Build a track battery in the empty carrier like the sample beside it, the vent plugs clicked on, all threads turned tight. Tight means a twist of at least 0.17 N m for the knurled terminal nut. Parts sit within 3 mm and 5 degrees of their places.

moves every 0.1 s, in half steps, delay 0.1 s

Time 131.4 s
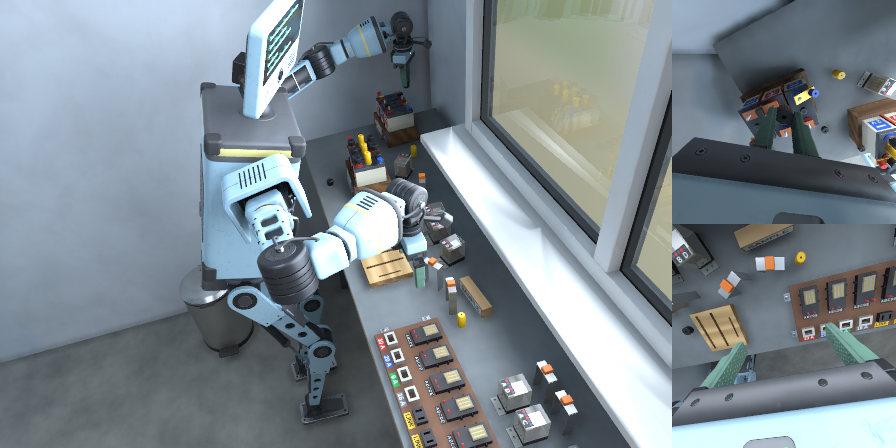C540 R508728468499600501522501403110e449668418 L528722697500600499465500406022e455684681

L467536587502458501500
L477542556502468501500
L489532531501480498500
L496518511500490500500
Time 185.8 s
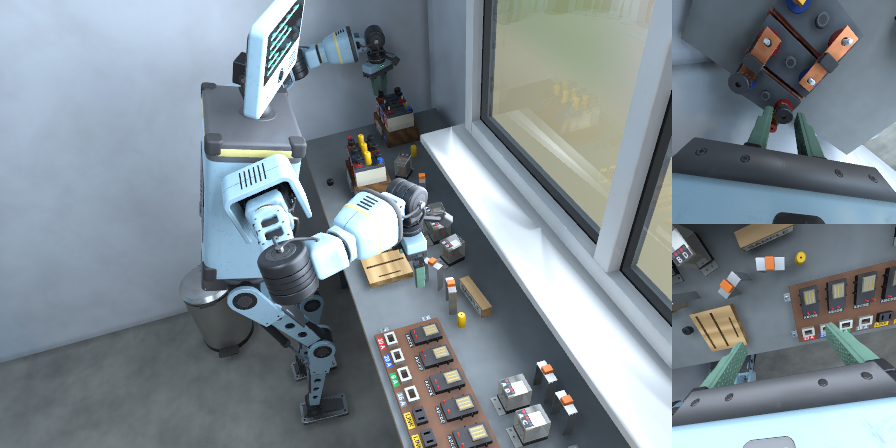C540 R508728468499600501522501403110e449668418 L506736710500600499435500424031e430689697

L500504500500474500500
hold
L500502500500500500469
hold
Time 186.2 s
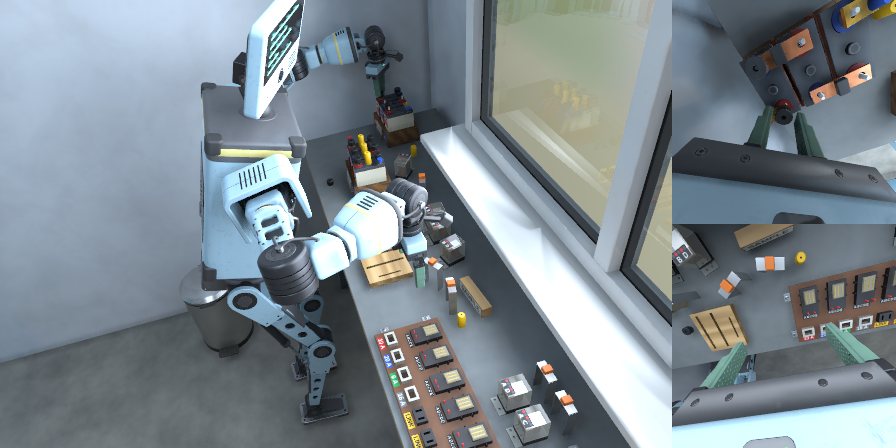C540 R509728468499600501522501403110e449668418 L506736710500600499453500412030e430690697

hold
hold
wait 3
L498500499500546500500e502492501
L498500499500590500500
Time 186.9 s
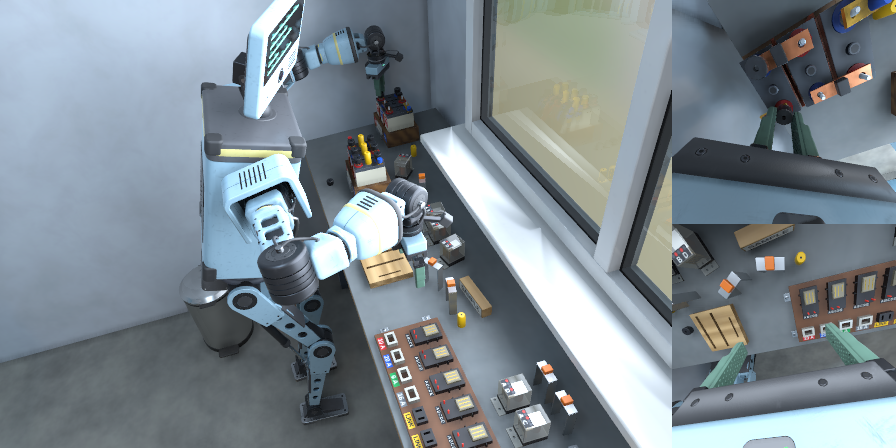C540 R508728468499600501522501403110e449668418 L506736710500600500453500412022e430690697

L498500499500606500500
L500500500500606500500
L500500500500608500500
L500500500500608500500
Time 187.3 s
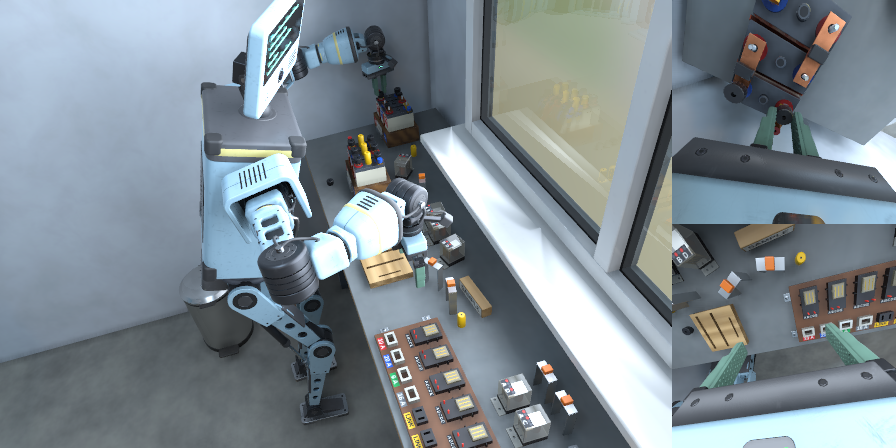C540 R509728468499600501522501403110e449668418 L506736710500600500407500464022e430689697

L500500500500608500500
L500500500500608500500
L500500500500608500500e500494500
L500500500500600500500
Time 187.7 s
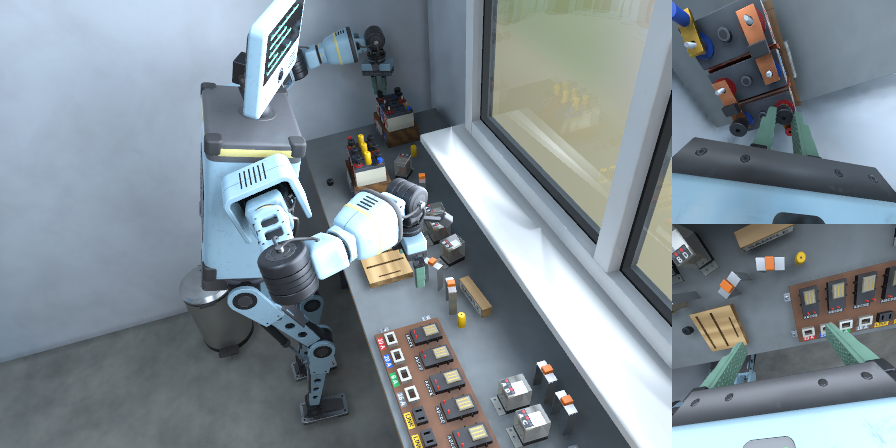C540 R508728468499600501522501403110e449668418 L506736710500600500414500551022e430689697

L500500500500566500500
hold
hold
hold
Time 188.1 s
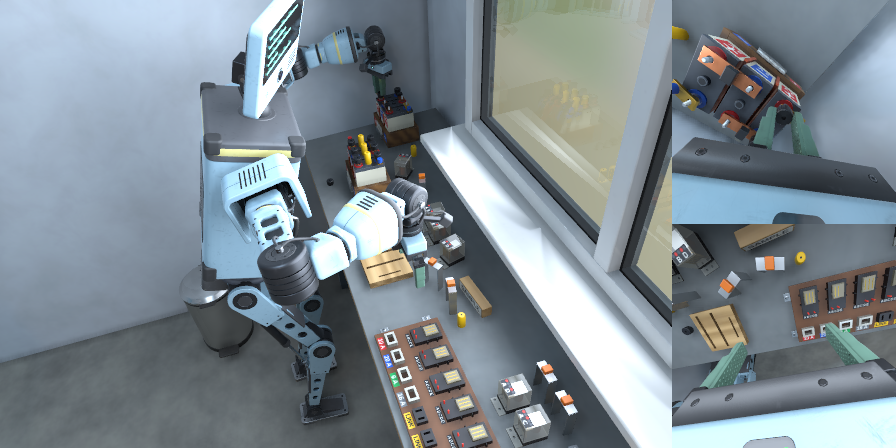C540 R508728468499600501522501403110e449668418 L505736710499600501439499579023e430688697

hold
L500502500497536498500
L500502500497564498500
L502502501498550499500
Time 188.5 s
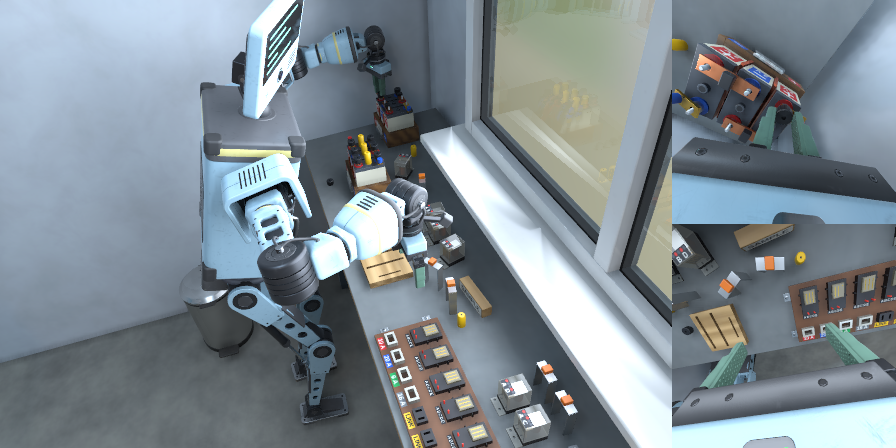C540 R508728468499600501522501403110e449668418 L505736710501600500458500591024e429689697

hold
hold
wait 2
L500502500500502500510
L500502500500502500508
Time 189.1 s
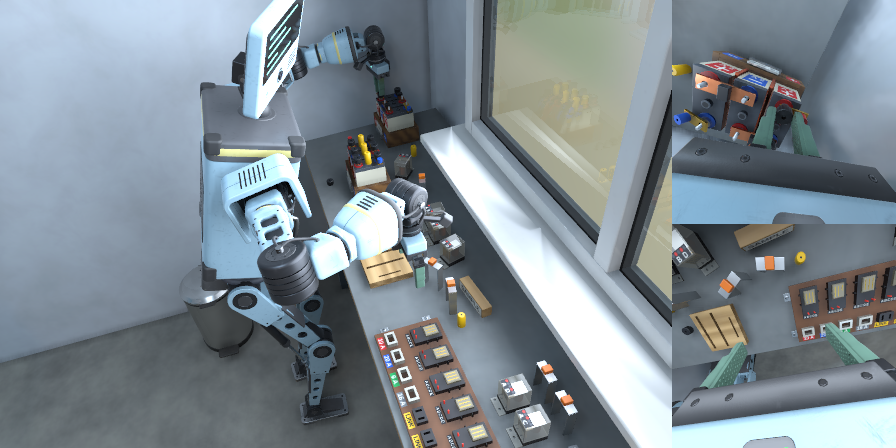C540 R508728468499600501522501403110e449668418 L505736710501600500465500594024e429689697

hold
hold
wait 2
R500496500 L500506500
R500486500e497490501 L500508500e502490497
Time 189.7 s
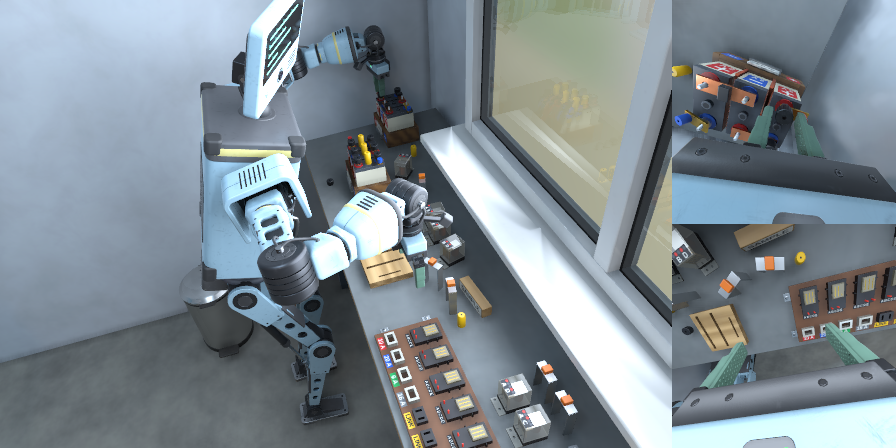C540 R508728468499600501522501403110e449668418 L506736710501600500466500594032e429689697

R500474500501500498500e497482498 L500508500499500502500e502482492
R500468500e495474497 Le504476489
R500466500501500498500e496464500 Le504474484
R500468500e495450504 Le504474481
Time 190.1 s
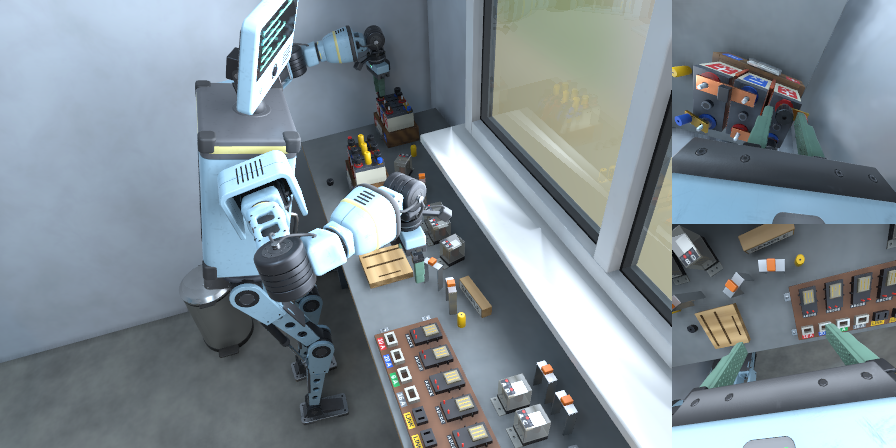C540 R508722468500600502522502403110e448662418 L506736710500600500466500594032e430683695

R500472500e495440509 L499506502e504476481
R501480503499500502500e500446512 L499502502e504482484
Re503462511 L500500500e502488488
R502500501499500502500 L502502501
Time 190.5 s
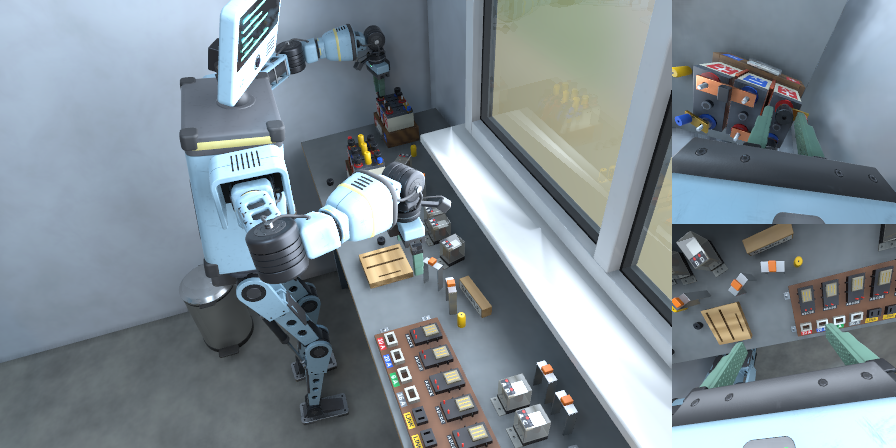C540 R508716468500600502522502403110e448653420 L506736710500600500466500594032e430680692

hold
hold
R502498501500500500500 L502502501501500498500
hold
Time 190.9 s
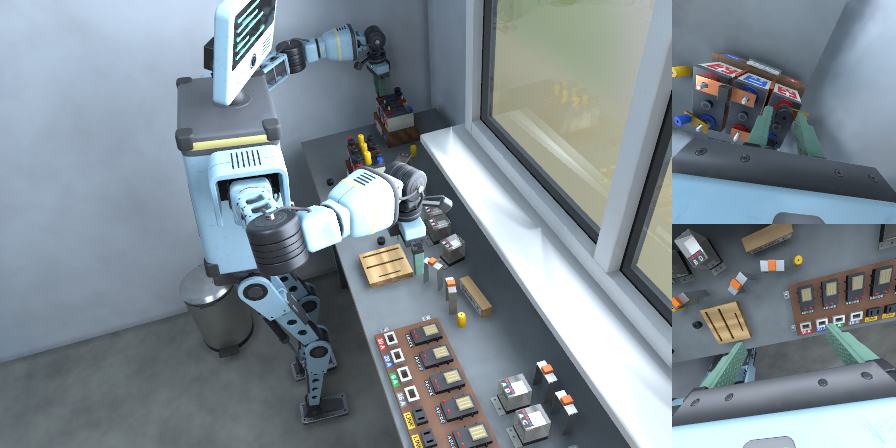C540 R508717468499600501522501403110e448651421 L506736710500600500466500594032e431679691

L500500500
L499488497
L495472488498502499503
L488450461498504499500
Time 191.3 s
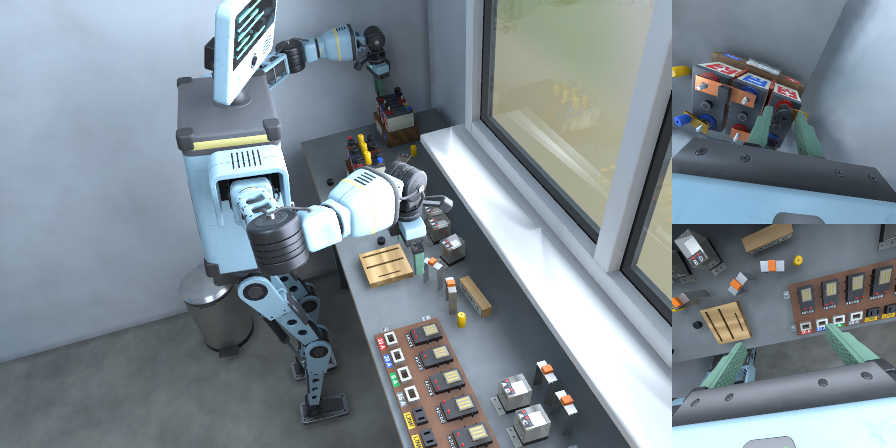C540 R509717468499600501522501403110e448651421 L505735709500600500466499594033e429678692

L477440432500506500500
L469446404500508500500
R500500500 L463458387500508500500
L459468378499508502500
